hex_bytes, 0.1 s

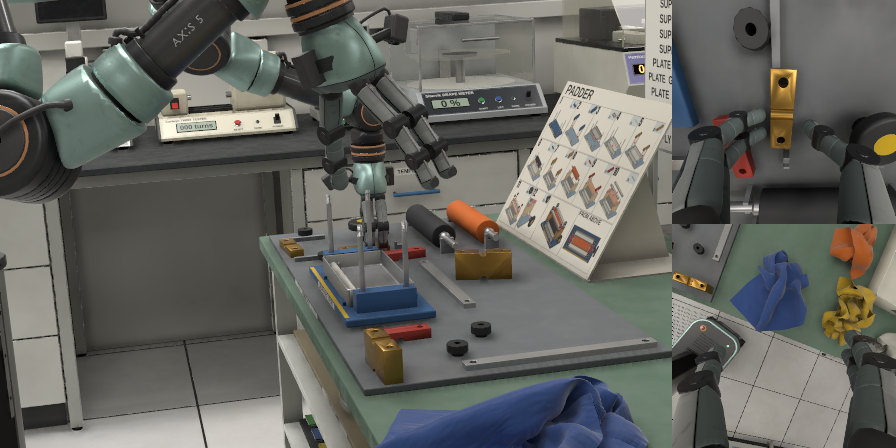R 34 196 1034, 31 95 3, 59 -17 -79, 126, tips 0 -75 146, 12 74 147, -12 74 147. L 37 484 1895, 0 100 0, -14 -1 99, 40, tips 0 29 146, 12 -28 147, -12 -27 147. Base. Camera 1332, -1 23 97, 100 5 0

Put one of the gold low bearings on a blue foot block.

8008008008008008000008008008008008008008008008007EF7F8800800800800C3A8007F380080080D800800800800800800800
